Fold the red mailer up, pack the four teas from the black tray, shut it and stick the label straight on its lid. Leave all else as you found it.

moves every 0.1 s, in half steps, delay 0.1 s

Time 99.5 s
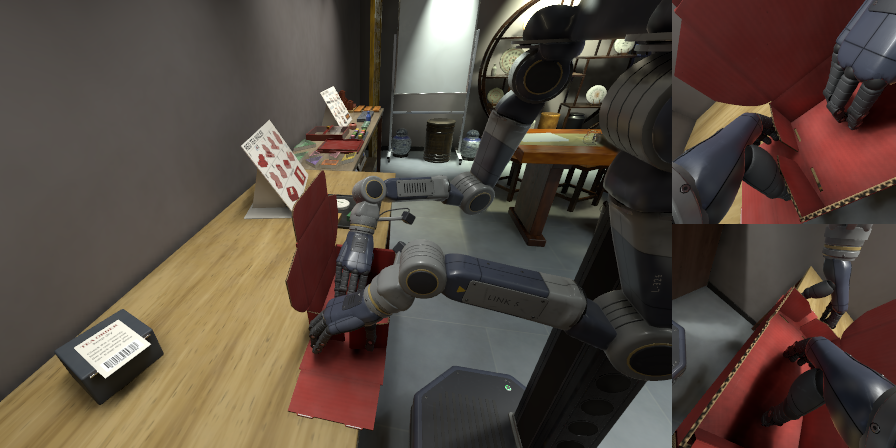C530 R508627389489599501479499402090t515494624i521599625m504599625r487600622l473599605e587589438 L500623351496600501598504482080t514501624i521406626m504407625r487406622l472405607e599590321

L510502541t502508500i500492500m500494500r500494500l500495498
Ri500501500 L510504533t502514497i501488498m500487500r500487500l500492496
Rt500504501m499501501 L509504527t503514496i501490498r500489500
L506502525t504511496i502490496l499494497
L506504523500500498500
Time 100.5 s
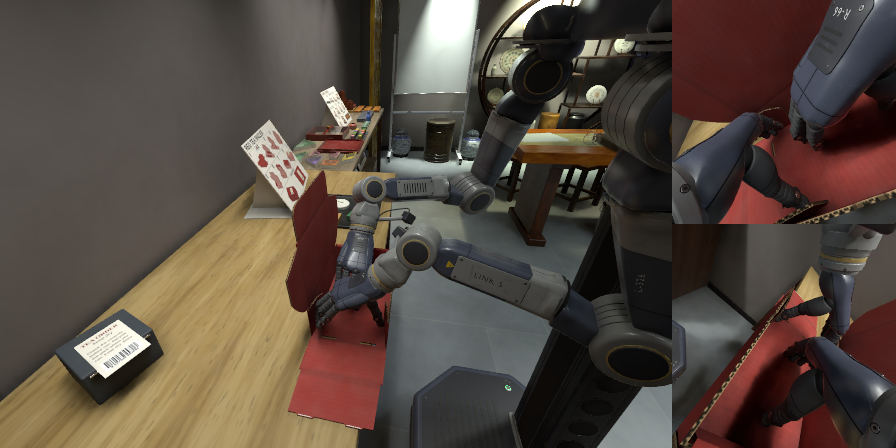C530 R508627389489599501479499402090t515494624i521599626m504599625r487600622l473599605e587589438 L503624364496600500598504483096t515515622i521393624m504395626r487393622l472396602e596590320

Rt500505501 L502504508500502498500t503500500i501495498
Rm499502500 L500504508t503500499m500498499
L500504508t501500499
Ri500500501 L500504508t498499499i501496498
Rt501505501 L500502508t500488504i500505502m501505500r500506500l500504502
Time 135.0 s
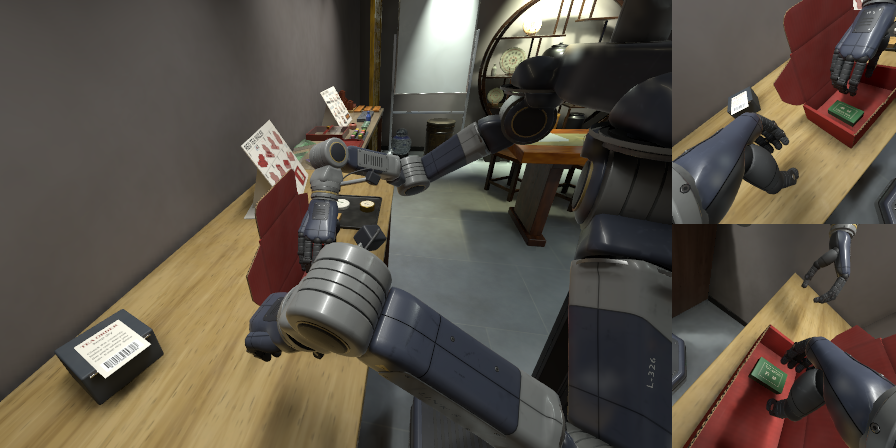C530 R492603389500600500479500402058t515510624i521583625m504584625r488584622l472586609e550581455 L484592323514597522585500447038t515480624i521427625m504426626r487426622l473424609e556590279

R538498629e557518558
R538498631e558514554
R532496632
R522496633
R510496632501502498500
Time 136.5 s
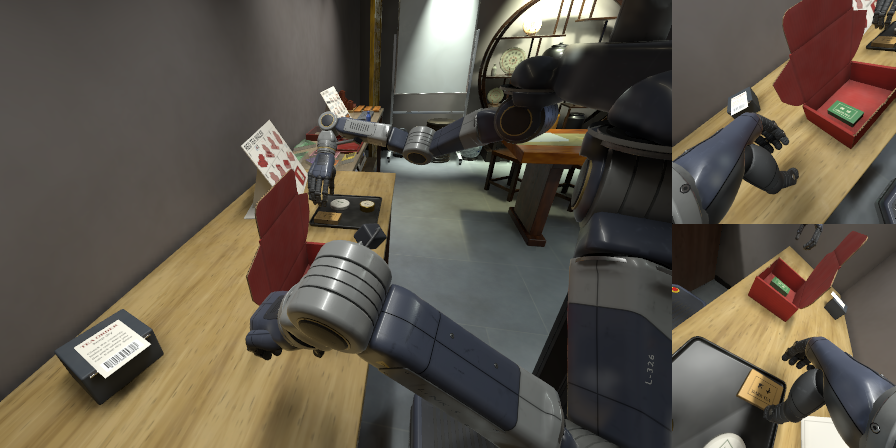C530 R488607480501600500472500404075t515501624i521591625m504592625r488592622l473591608e563567482 L484592324513597522584500447038t515480624i521427625m504426626r487426622l473424609e557590279

R502516500
hold
hold
R502498500
R502506501498500500500t500502500i500499500m500499500r500499500l499501500
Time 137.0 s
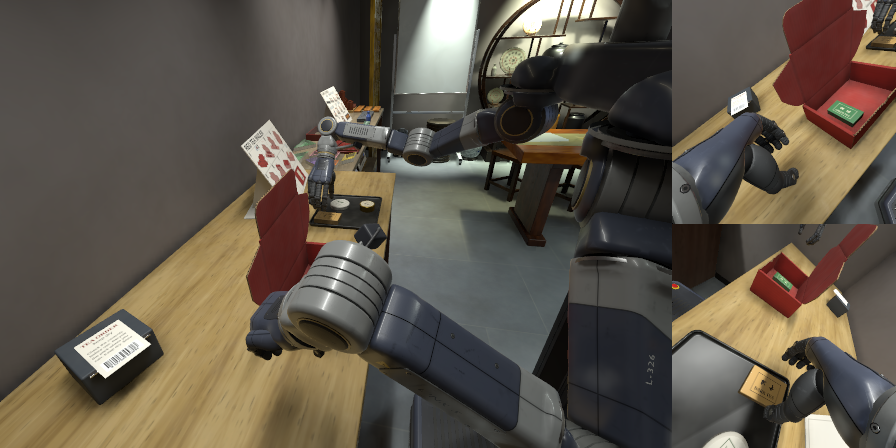C530 R488610480500600501472501404075t515501624i521591625m504592625r488592622l473591608e563568481 L484592324513597522584500447038t515480624i521427625m504426626r487426622l473424609e557590279

R503520503494500501500t500507500i500496500m500498500
R505534505492498502500t500502500i500499500m500499500
R505542505493498504500r500499500
R505542505493498504500l500501500
R505534503
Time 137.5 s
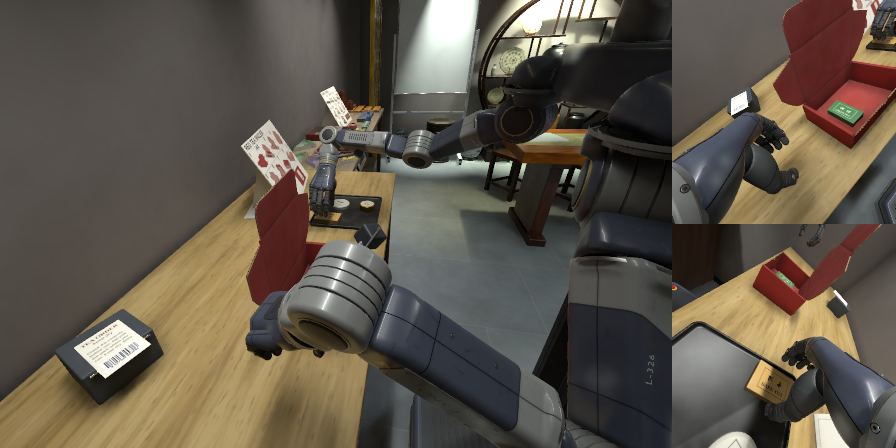C530 R489619481499600495473495404070t515504624i521590625m504590625r488591622l472592608e562570480 L484592324513597522584500447038t515480624i521427625m504426626r487426622l473424609e557590279

R504526501t500499500
R502524500
R501518498t500507500i500493500m500492500r500493500l500492501
R501508496t500512500i500488500m500488500r500488500l500488501
R503504495t500511500i500488500m500488500r500488500l500490500
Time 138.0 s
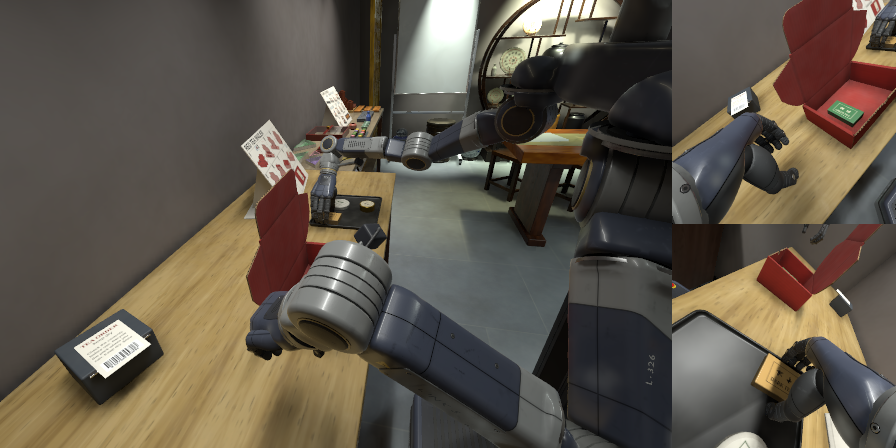C530 R489625481498600493474493404064t515508625i521585625m504588625r488587622l473585610e561571478 L484592324513597522584500447038t515480624i521427625m504426626r487426622l473424609e557590279

Rt500510500i500488500m500488500r500489500
Rt500501500i501499500m500501500r500499500l499501499
Rt500507499i500500499m500502499r500499500
Rt500514498i500498499m500500499
Ri500495499
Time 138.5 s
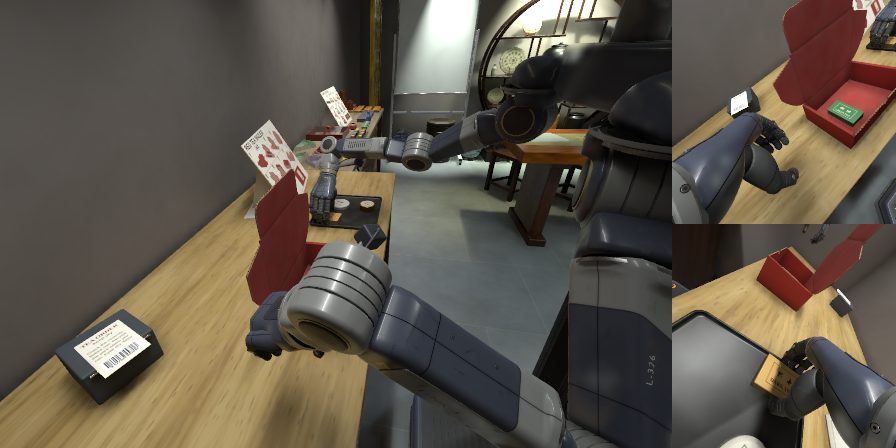C530 R489625481498600494474493404052t516514624i521581625m504581625r488579622l472580609e561571478 L484592324513597522584500447038t515480624i521427625m504426626r487426622l473424609e557590279

R502500500t500514498i500491499m500494499l500496500
Rm500493499r500497499
Ri500491500
R502490500t500514498i500492500
R504472499t500515498m500495500
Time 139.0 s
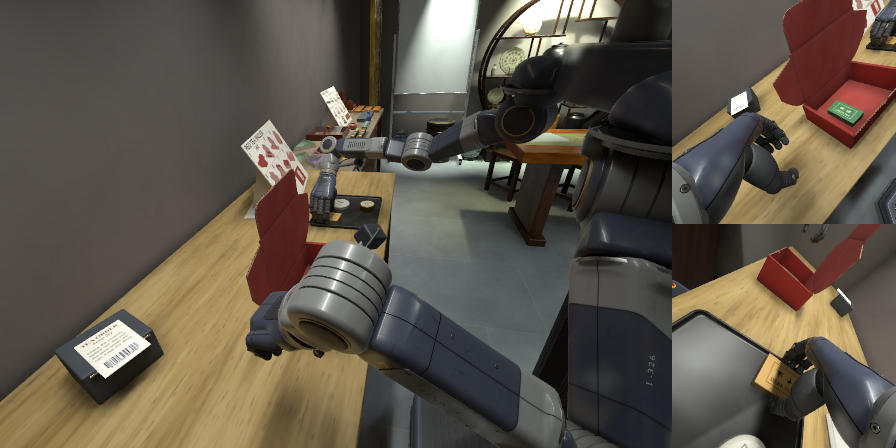C530 R489625481498600494474494404050t515514624i521580625m504579625r487579621l472576609e561571478 L484592324513597522584500447038t515480624i521427625m504426626r487426622l473424609e556590279

R504446499
R504422499
R506412490e505478519
R510418475502500500500
R521436450504498499500
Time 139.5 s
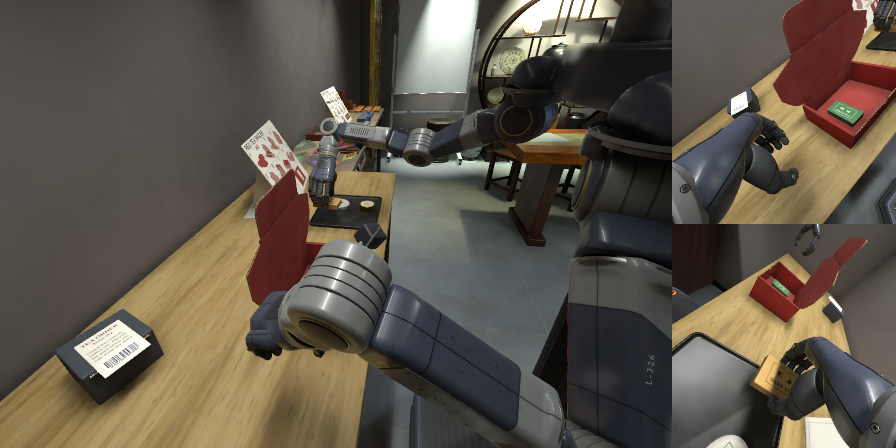C530 R489608480498600494474494404050t515514624i521580625m504579626r487579621l472576609e563569481 L484592324513597522584500447038t515480624i521427625m504426626r487426622l473424609e556590279

R533460416508494498500
R541482389509494496500
R541496375505496497500
R536502370502496500500e514546474
R530504369e505538472
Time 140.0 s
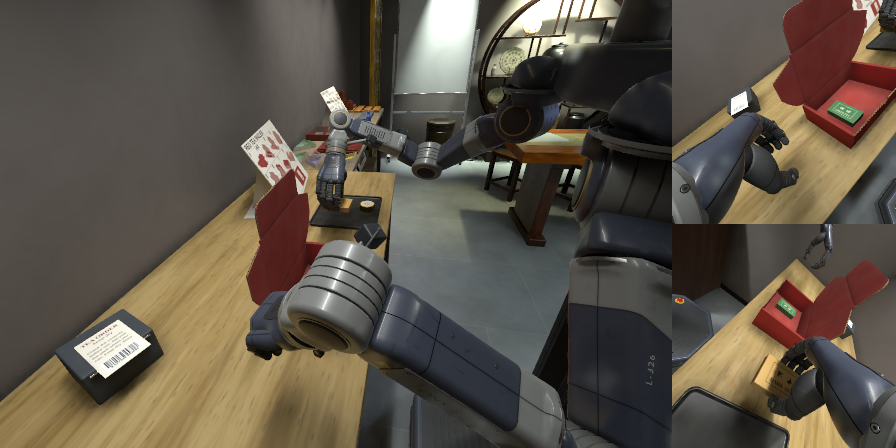C530 R498601453500600501477501403050t515514624i521580625m504579626r487579621l472576609e569579479 L484592324513597522584500447038t515480624i521427625m504426626r487426622l473424609e556590279

R520504372498498500500e492530467
R504504375494498499500e481522464
R491502381494498499500
R480502385494498501500
R473502389493498504500
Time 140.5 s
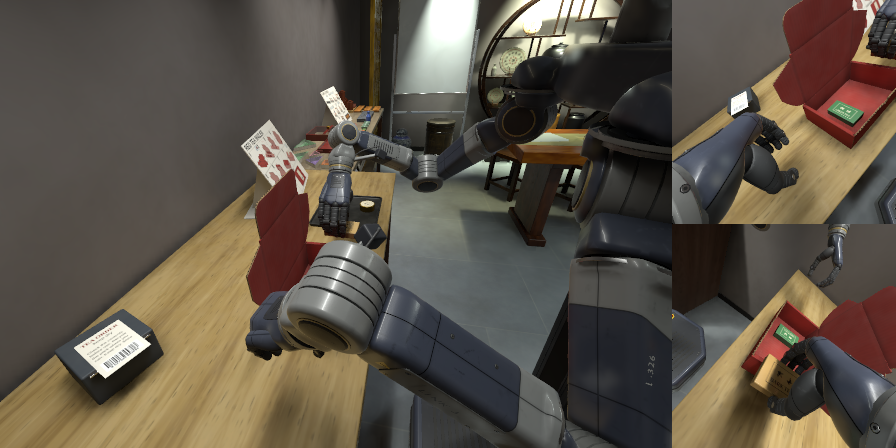C530 R500602419500600499479499402050t515514624i521580625m504579626r487579621l472576609e567586471 L484592324513597522584500447038t515480624i521427625m504426626r487426622l473424609e556590279

R470506396492500502500
R474518412494500501500
R481536441
R487554470497500503500e502512485
R492568492
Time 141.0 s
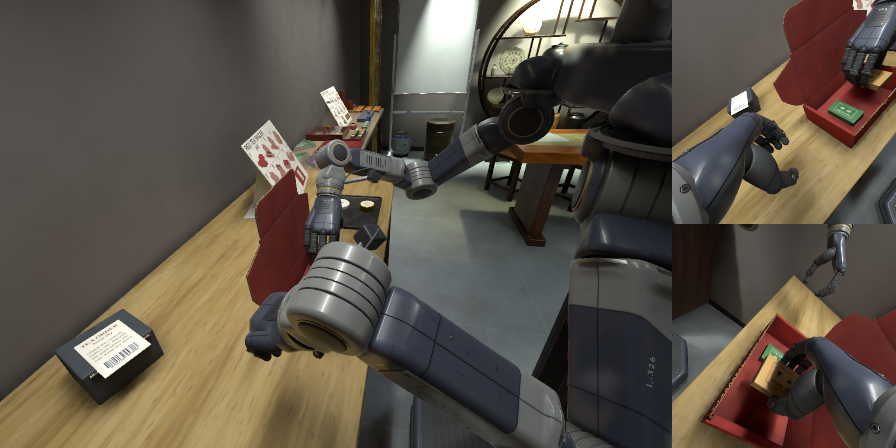C530 R493608396499600495480495402050t515514624i521580625m504579626r487579621l472576609e558587459 L484592323513597522584500447038t515480624i521427625m504426626r487426622l473424609e556590279

R497570503
R499558504
R500540502
R500530502
R502522501
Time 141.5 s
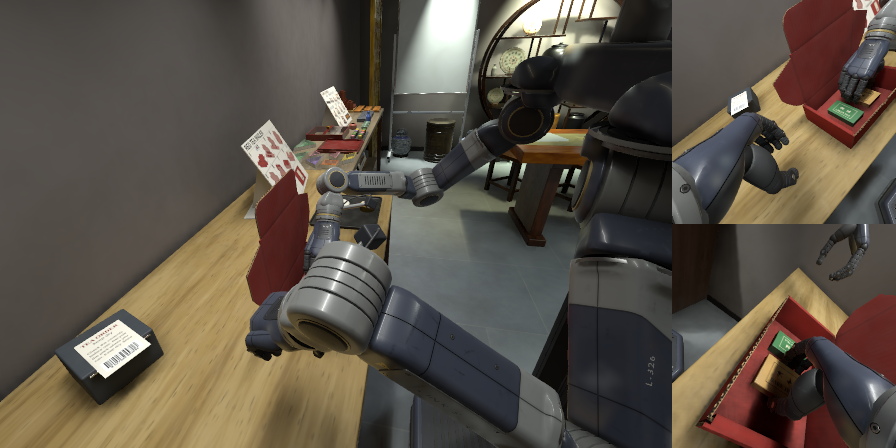C530 R492624396499600493480493402050t515514624i521580625m504579626r487579621l472576609e562591457 L484592324513597522584500447038t515480624i521427625m504426626r487426622l473424609e556590279

hold
hold
R502502501
hold
Rt499509499i500495499m501497499r501499500
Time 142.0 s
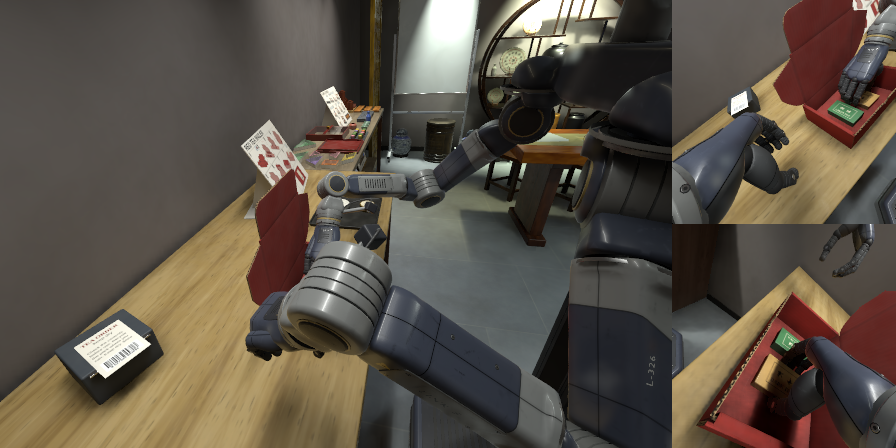C530 R492626396498600493480493402050t515514624i521580625m504579626r487579621l472576609e563592457 L484592323513597522584500447038t515480624i521427625m504426626r487426622l473424609e556590279

Rt500501500i500499500m500499500r500499500
Rt500499500i500501500m500501500r500501500l500501500
Rt500498500i500503500m500503500r500503500l500503500
Rt500497500i500504500m500504500r500504500l500505500
Rt500494500i500505500m500506500r500506500l500508500
